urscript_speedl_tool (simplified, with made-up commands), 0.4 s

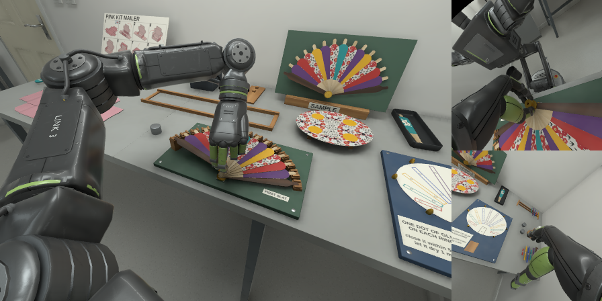R 557 89 34, 0 100 0, 58 0 82, 96, tips 15 -12 123, 21 106 124, 4 106 125, -13 107 122, -28 104 102. L -8 321 346, 1 100 0, 18 0 98, 12, tips 15 -33 124, 24 -59 126, 6 -60 125, -10 -42 56, -22 -42 51. Base. Head 35 40. Camera 1251, 0 64 77, 100 0 0

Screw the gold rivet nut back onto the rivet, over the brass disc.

right: speedl(in_tool([-0.001, 0.000, 0.000, 0.00, 0.00, 0.00]), a=5)
right: rq_move(0)
right: set_thumb([0.000, 0.000, 0.000])
right: set_index([0.000, 0.000, 0.000])
right: set_middle([0.000, 0.000, 0.000])
right: set_ring([0.000, 0.000, 0.000])
right: set_little([0.000, 0.000, 0.000])
left: speedl(in_tool([0.000, 0.000, -0.001, 0.02, 0.00, 1.84]), a=5)
left: rq_move(255)
left: set_thumb([-0.004, 0.017, 0.007])
left: set_index([0.002, -0.011, 0.003])
left: set_middle([0.000, -0.008, 0.003])
left: set_ring([0.000, 0.000, 0.000])
left: set_little([0.000, 0.000, 0.000])
set_base([0.000, 0.000, 0.000])
set_head([0.00, 0.00])
